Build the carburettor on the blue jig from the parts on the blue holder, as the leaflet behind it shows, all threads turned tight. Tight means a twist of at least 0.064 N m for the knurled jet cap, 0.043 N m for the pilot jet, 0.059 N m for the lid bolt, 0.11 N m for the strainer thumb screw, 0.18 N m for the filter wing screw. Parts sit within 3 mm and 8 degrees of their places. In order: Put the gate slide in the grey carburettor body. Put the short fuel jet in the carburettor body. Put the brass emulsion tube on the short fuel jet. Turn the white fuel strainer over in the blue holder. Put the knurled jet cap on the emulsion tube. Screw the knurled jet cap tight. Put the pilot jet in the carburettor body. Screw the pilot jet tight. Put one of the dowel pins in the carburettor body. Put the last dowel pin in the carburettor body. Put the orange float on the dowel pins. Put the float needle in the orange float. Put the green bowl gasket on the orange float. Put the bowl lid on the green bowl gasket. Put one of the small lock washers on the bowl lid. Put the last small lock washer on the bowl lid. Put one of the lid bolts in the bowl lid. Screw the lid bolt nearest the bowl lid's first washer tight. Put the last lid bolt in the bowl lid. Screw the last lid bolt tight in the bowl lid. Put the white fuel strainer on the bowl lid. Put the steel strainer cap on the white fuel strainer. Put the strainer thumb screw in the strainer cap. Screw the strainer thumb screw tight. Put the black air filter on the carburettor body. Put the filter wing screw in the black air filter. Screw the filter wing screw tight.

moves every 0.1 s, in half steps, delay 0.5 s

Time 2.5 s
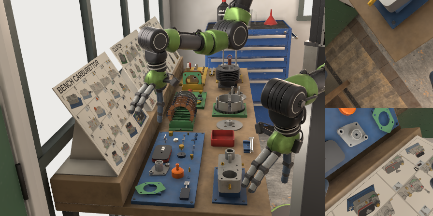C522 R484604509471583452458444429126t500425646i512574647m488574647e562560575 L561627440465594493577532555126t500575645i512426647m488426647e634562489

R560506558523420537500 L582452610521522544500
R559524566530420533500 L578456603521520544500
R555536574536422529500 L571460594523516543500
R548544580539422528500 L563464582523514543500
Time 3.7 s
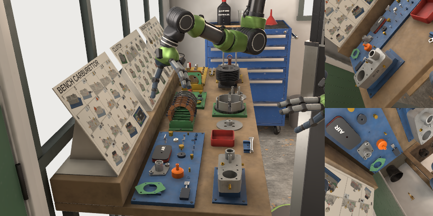C522 R502594529503585447579465449126t500425646i512574647m488574647e583570593 L590605485413541528550571549126t500575645i512426647m488426647e677569532

R474506555540454516500 L499498484511500530500
R483502536526470511500 L499500488508500521500
hold
R498498509
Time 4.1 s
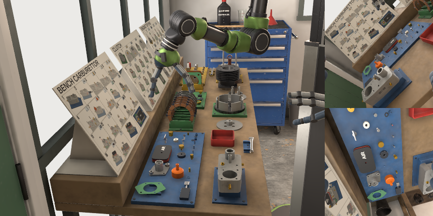C522 R503600543507596474597487478126t500425646i512574647m488574647e587570596 L593602488407516532532576557126t500575645i512426647m488426647e676568538

hold
hold
hold
hold
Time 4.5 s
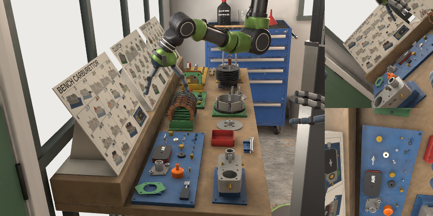C522 R499602553502600497600499504126t500425646i512574647m488574647e588571596 L593600486405496532518577562126t500575645i512426647m488426647e674569536

hold
R499500498
hold
hold
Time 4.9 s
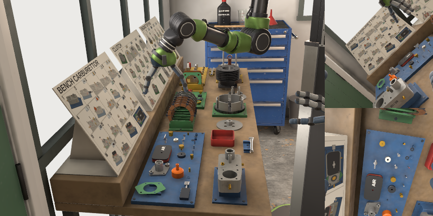C522 R499601555500600500600500507126t500425646i512574647m488574647e588571596 L593600486405494531516576562126t500575645i512426647m488426647e673569535

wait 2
B501502498
B502508492
B505518484
B508528474
